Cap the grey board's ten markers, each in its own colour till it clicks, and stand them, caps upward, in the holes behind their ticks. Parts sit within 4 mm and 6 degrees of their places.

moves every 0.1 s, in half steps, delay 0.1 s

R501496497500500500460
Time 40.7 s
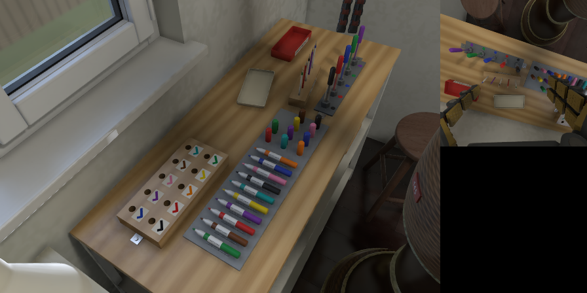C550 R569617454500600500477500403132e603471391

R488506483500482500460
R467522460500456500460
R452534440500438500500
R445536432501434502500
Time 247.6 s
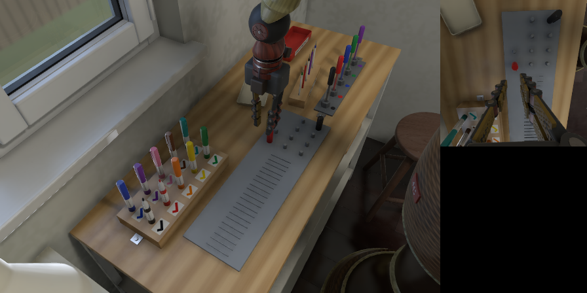C550 R519666415500600499583500444028e559503389

R515510515
hold
R499496494
hold
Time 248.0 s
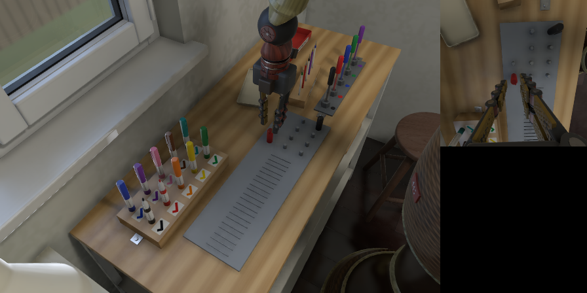C550 R521668417500600500583500444028e559504391

hold
hold
R499500498
hold
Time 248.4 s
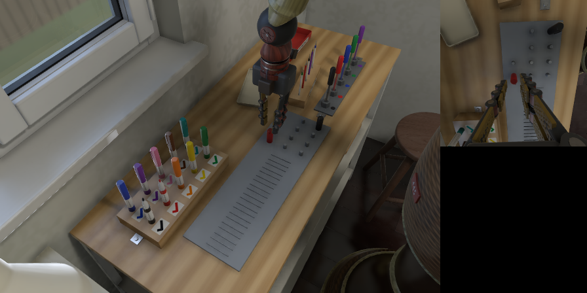C550 R521668417500600500583500444028e559505391

hold
hold
R503510497
R503524497
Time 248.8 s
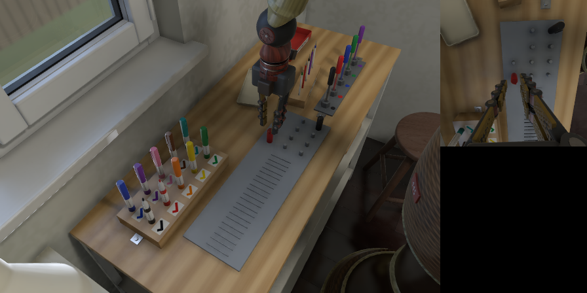C550 R521669417500600500583500444028e559505391

R503534497
R501532497
R503524497
R502510499
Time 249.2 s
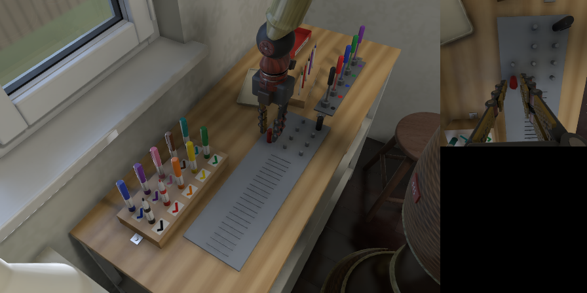C550 R521676417500600500583500444028e556511392

R502502499
hold
hold
R501496497500500500472
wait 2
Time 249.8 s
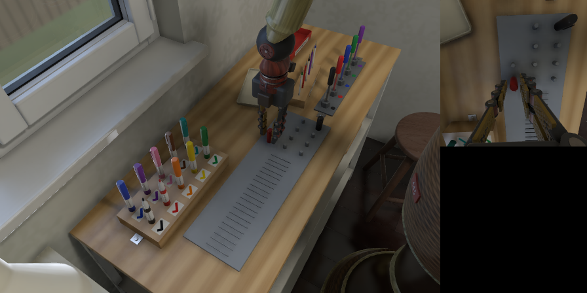C550 R521677417500600500583500444028e556512393

hold
hold
hold
hold
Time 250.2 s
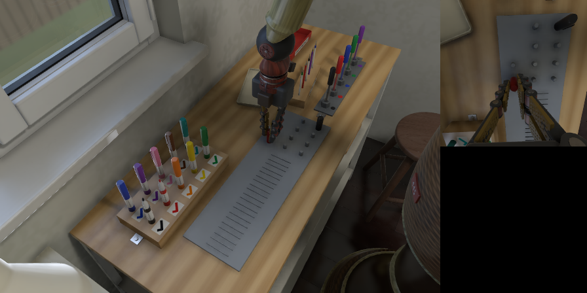C550 R521677417500600500583500444015e556512393

hold
hold
hold
hold
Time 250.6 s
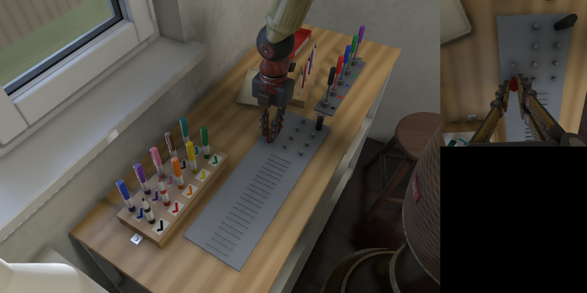C550 R521677417500600500583500444015e556512393

hold
R502468499
R498440496
R487426486
R475432472
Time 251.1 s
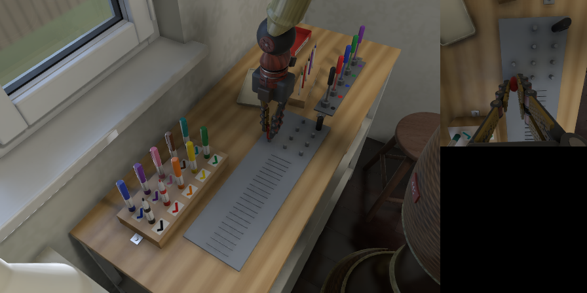C550 R521671417500600500583500444015e558507391

R457436462
R445438454
R438442446
R433446440
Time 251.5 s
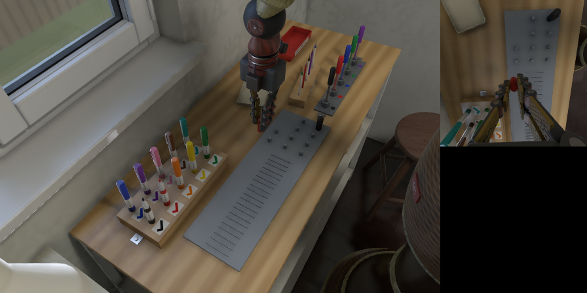C550 R510656408500600500583500444015e558496380

R429448437
R427452436
R424458435
R424464435
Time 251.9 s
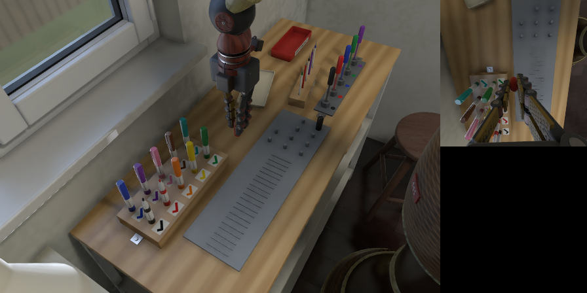C550 R494646393501600500583500444015e554494369

R422468436
R420474436
R418478437
R423484437
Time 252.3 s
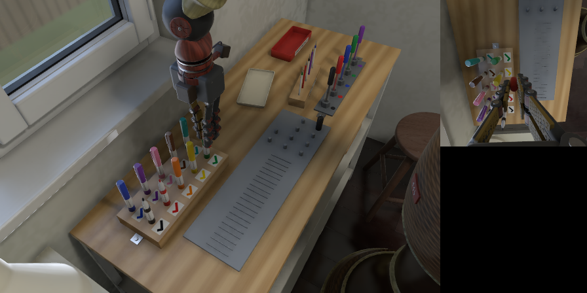C550 R479640381501600500583500444015e550495362

R425492443
R430500449
R439508459
R449512468
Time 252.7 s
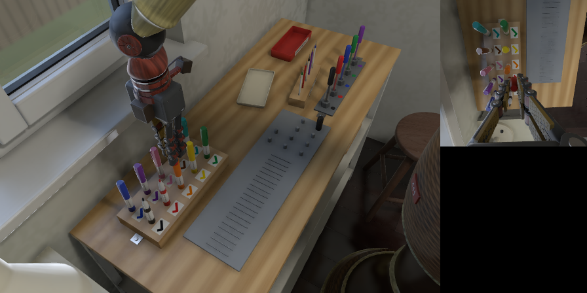C550 R460639367501600500583499444015e540504354

R472506481
R494498496
R503494503
hold
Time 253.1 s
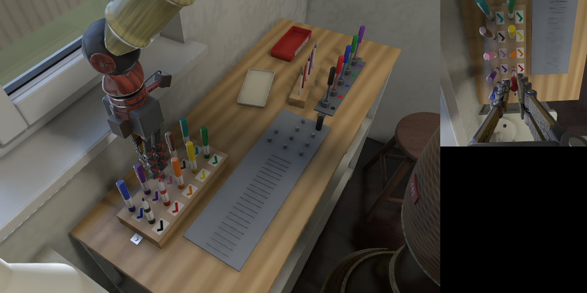C550 R454641363500600500583500444015e538507353

hold
hold
hold
R503496503
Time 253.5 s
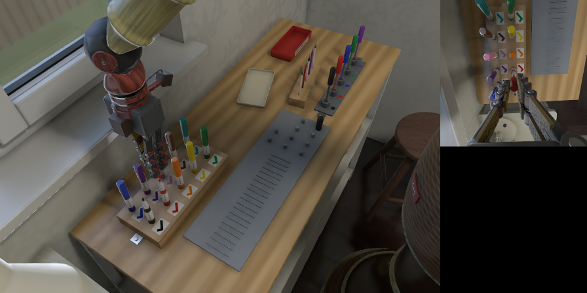C550 R454641363500600500583500444015e538507353

hold
R503496503
hold
hold
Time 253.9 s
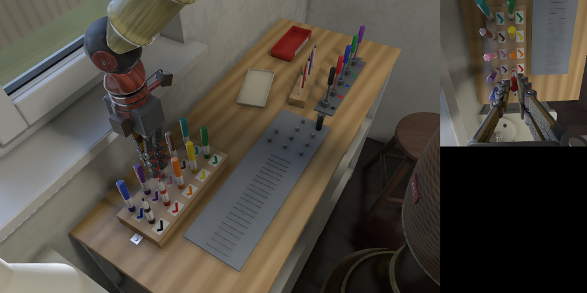C550 R454641363500600500583500444015e538507353

R503522503
R505546502
R505556502
R501544502
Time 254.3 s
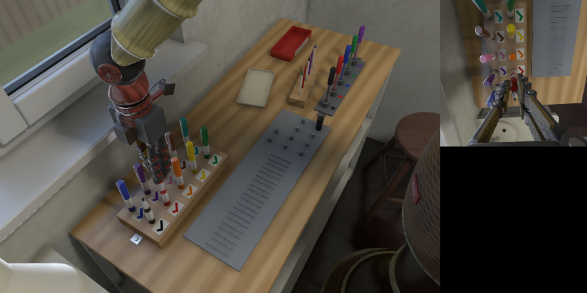C550 R455648363501600500583499444015e536510353

R504532500
R504520500
R504510500
R503508503
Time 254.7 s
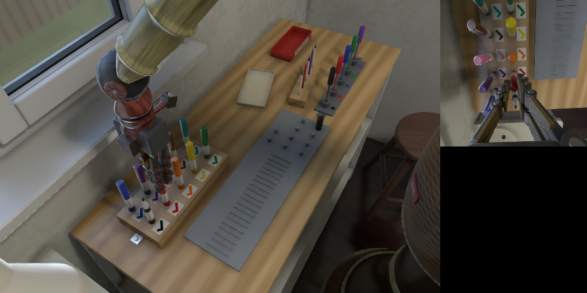C550 R454654363500600500583500444015e533516354

R503502503
R503494501
hold
Re490500498
